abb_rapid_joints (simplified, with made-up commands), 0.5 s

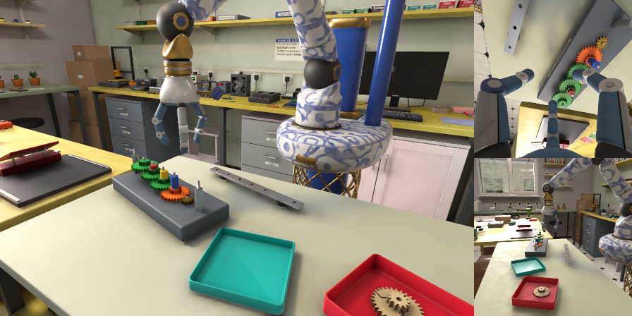R joints 12 30 -10 98 6 53 -15, 510 -163 133, 0 0 -100, 98 -18 0, 69, tips 0 -43 147, 37 21 146, -37 21 146. Torso joints 567. Camera 945 296 327, -77 -53 -36, -57 82 1
MoveAbsJ [12.2,30.2,-10.2,97.5,6.3,52.8,-14.6], v10, fine, tool0;
g_MoveTo 69.3;
Set_thumb [0.0,-42.6,146.9];
Set_index [37.1,21.4,146.3];
Set_middle [-37.0,21.1,146.2];
Set_torso [567.4];

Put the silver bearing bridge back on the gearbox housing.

MoveAbsJ [2.4,18.6,-9.0,119.0,4.1,43.1,-4.2], v300, fine, tool0;
Set_thumb [0.0,-43.2,146.7];
Set_index [36.6,21.3,146.4];
Set_middle [-37.3,21.3,146.3];
